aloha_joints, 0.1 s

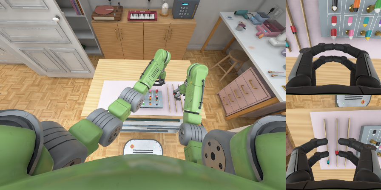R joints 10 -24 75 62 109 159 9, 436 -266 111, -8 0 -100, 0 100 0, 23, tips 19 -20 131, 18 19 130, -18 20 131, -18 -19 130. L joints -31 39 19 44 134 129 75, 565 -101 97, -3 0 -100, 0 100 0, 0, tips 18 7 130, 18 -4 130, -18 -6 131, -18 6 131. Torso joints 746. Base. Camera 99 0 755, 48 1 -88, 2 -100 0
[-0.544, 0.687, 0.325, 0.761, 2.345, 2.259, 1.306, 0.00, 0.018, 0.007, 0.130, 0.018, -0.004, 0.130, -0.018, -0.006, 0.131, -0.018, 0.006, 0.131, 0.177, -0.424, 1.304, 1.084, 1.900, 2.782, 0.166, 0.18, 0.019, -0.020, 0.131, 0.018, 0.019, 0.130, -0.018, 0.020, 0.131, -0.018, -0.019, 0.130, 0.746, 0.000, 0.000, 0.000]

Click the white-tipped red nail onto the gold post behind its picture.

[-0.544, 0.686, 0.327, 0.762, 2.343, 2.261, 1.305, 0.00, 0.018, 0.006, 0.129, 0.018, -0.002, 0.129, -0.018, -0.003, 0.129, -0.018, 0.003, 0.129, 0.177, -0.424, 1.304, 1.084, 1.900, 2.782, 0.166, 0.18, 0.019, -0.019, 0.131, 0.018, 0.019, 0.131, -0.018, 0.020, 0.131, -0.018, -0.019, 0.130, 0.746, 0.000, 0.000, 0.000]
